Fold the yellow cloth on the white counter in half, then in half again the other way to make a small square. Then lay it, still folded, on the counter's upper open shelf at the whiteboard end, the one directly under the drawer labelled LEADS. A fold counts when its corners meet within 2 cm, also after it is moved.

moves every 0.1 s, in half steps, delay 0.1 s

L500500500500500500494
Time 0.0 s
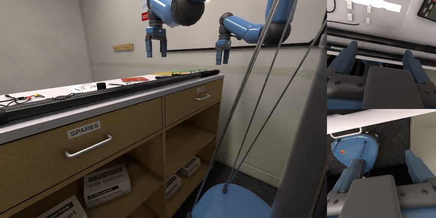C519 R584516488500600500568500574094e605483415 L487503456500600500567500574094e514468385

R483500528502498502500 L496490514504510500500
R457502576505492507500 L490474537512524503489
R438502606507490509500 L484464553516532504500
R431496611507490509500 L484462557516534504483
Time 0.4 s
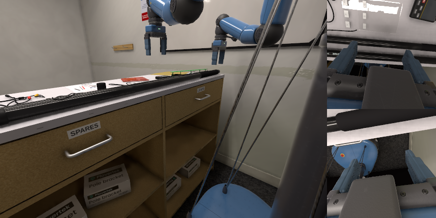C519 R578516499497600503565500576094e603483422 L485500461499600506576497565088e513466386

R432488605507490511500 L484462555518536504500
R435482593509490511500 L486462553518536504495
R434476589509492511500 L488460551518534504500
R430468591509492511500 L486458551518534504494
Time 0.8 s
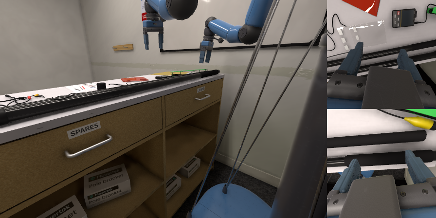C519 R563514521489599507559501581094e595479442 L482491474499598518590493542072e510462392

R430464589509492511500 L486460551518534502500
R431462583507492509500 L486460553518534502495
R429456581507492509500 L486462553518534504500
R425448580507492511500 L488462553518534504494
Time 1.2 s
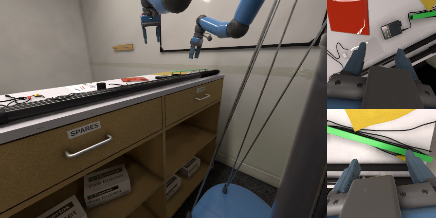C519 R547506540482598511554500584094e588471459 L479483485504595531598491516061e506456397

R423440576509492513500 L488460551518536504500
R422432570509492513500 L488458551518536504495
R425428564507492511500 L489458549516534504500
R423424560507492511500 L489460549518534504494
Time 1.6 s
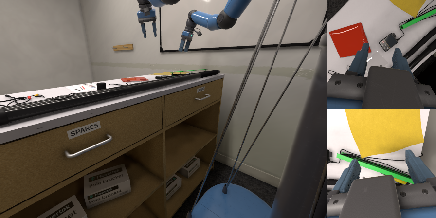C519 R530493556472595515549501587094e579458475 L476474497511591541599494488050e502448403

R426424554507492511500 L488460551518534504500
R432424547507494511500 L488460551518534504500
R454444531505496509500 L492468537514526502500
R481474512
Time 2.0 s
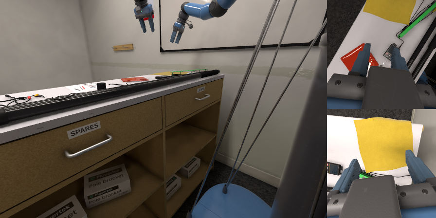C519 R515477568465592517544500590094e571441486 L473466508520585548593499462044e497436409

R498494500 L502496500
hold
hold
hold
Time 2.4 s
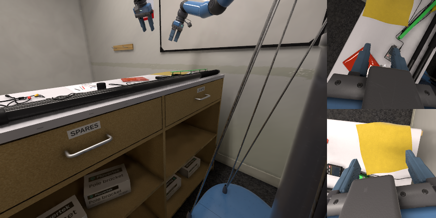C519 R514475568464591518544500590094e569438488 L473465508521585549592500460044e495434410

hold
R500506500e500508500 L498506500e500506500
R500516500e500518500 L500516500e500516500
R500526500e500528500 L500524500e500526500
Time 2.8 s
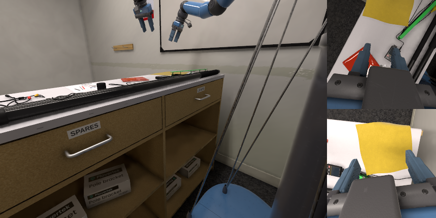C519 R514476568464591518544500590094e570439488 L473466508521585549592500460044e495434410

R500532500e500536500 L500532500e500534500
R500542500e500542498 L500542500e500542500
R500550500e500546498 L500552500e502546498
R500554498e502548498 L500556498e502548498
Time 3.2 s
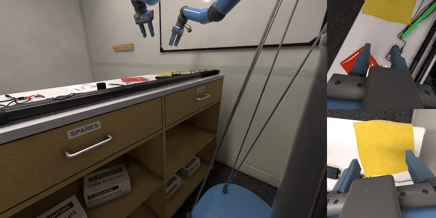C519 R514485568464591518544500590094e570446488 L473474509521585549592500460044e495442410

R500548498e500546498 L500548498e502546498
R500540500e500542500 L500540498e500542500
R500538500e500542500 L502538498e500540500
R500540500e500542500 L502540500e502540500
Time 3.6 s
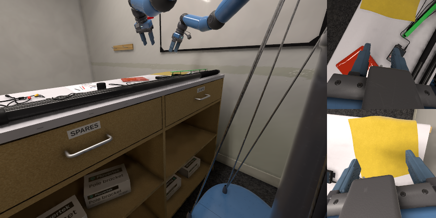C519 R514496568464591518544500590094e570456487 L473485508521585549592500460044e496452410

R500542500e500544500 L500542500e502542500
R500542500e500544500 L500542500e500544500
R500542500e500544500 L500542500e500544500
R500540498e500544500 L500542498e500544500
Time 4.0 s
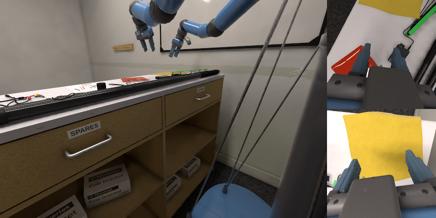C519 R514505568464591518544500590094e570466487 L473495509521585549592500460044e496461410

R502540498e500544498 L500540498e500542500
R502540500e500542500 L500540498e500540500
R500542500e500542500 L500542500e500542500
R500542500e500544500 L500542500e502542500
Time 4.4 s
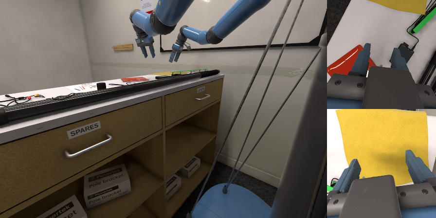C519 R514514568464591518544500590094e570475487 L473504508521585549592500460044e496471410

R500542500e500544500 L500540500e502542500
R500542500e500544500 L500542500e502542500
R500542498e500544498 L502542500e502544500
R500538498e500544500 L502538498e500542500
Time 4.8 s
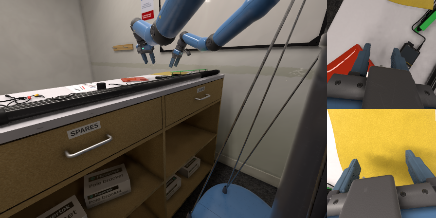C519 R514524568464591518544500590094e570485487 L473514509521585549592500460044e495480410

R500530500e500540502 L500530498e500540502
R500518500e500528502 L500520500e500528502
R500508500 L500508500
hold
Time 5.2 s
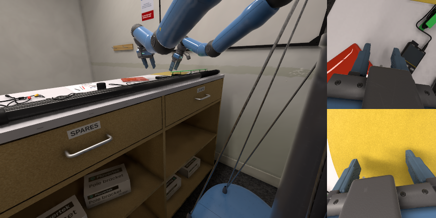C519 R514530568464591518544500590094e570493488 L473520509521585549592500460044e495488410

hold
hold
hold
hold
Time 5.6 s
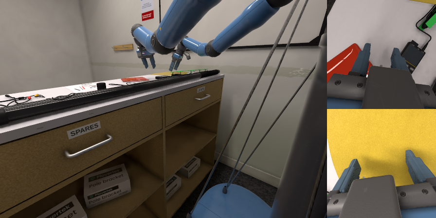C519 R514530568464591518544500590094e569493488 L473519508521585549592500460044e495488410

R500504498
R500508498
R500510498
R500510500
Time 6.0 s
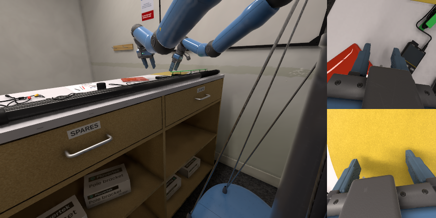C519 R514531568464591518544500590094e570493487 L473520508521585549592500460044e495488410

R500510500
R500508500
R502510500
R502510500
